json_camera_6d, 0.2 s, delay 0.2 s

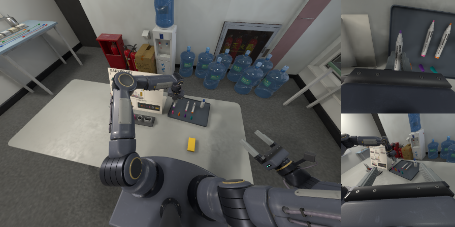R 353 106 499, -48 -66 58, 86 -24 45, 110. L 38 -96 881, 0 47 88, 96 25 -13, 14. Base. Head 14 56. Camera 761, 0 -56 -83
{"right": {"position": [0.353, 0.106, 0.499], "rotation": [0.161, -0.715, -0.681, 0.861, -0.236, 0.451], "gripper": 0.110}, "left": {"position": [0.038, -0.096, 0.881], "rotation": [0.281, -0.846, 0.453, 0.960, 0.247, -0.134], "gripper": 0.014}, "base": [0.000, 0.000, 0.000], "head": [0.245, 0.977]}

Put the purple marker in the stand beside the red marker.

{"right": {"position": [0.353, 0.106, 0.499], "rotation": [0.160, -0.715, -0.681, 0.861, -0.236, 0.450], "gripper": 0.110}, "left": {"position": [-0.004, -0.063, 0.812], "rotation": [0.224, -0.956, 0.188, 0.974, 0.212, -0.080], "gripper": 0.000}, "base": [0.000, 0.000, 0.000], "head": [0.243, 0.977]}
